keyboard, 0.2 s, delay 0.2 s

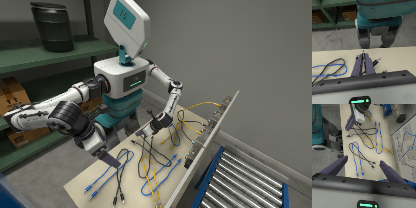R -118 515 348, 32 92 24, 60 0 -80, 128. L -14 695 615, -50 81 31, 53 0 85, 12. Base. Camera 764, 8 59 80, 99 -14 0

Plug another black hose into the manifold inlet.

L> x12
